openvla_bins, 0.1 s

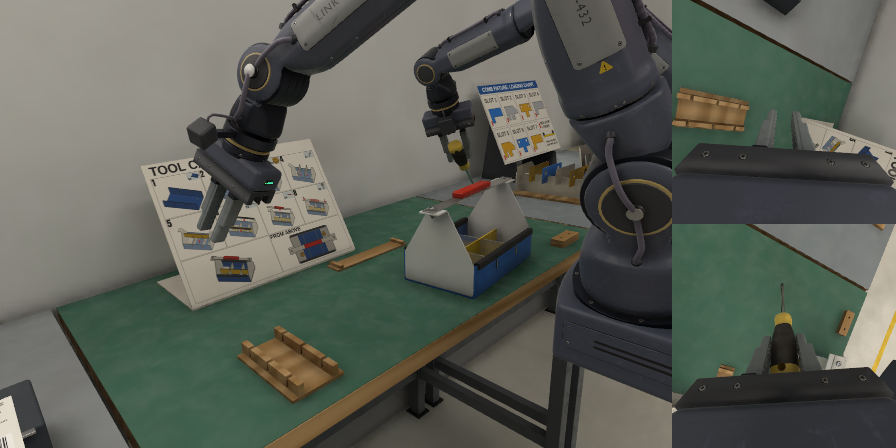R 299 -169 1117, 38 79 48, 88 -15 -45, 33. L -171 5 640, -43 83 36, -73 -56 40, 19. Base. Camera 1253, -6 -95 -30

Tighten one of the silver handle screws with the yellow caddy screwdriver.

136 114 112 106 119 136 1 128 128 128 128 128 128 45 128 128 128
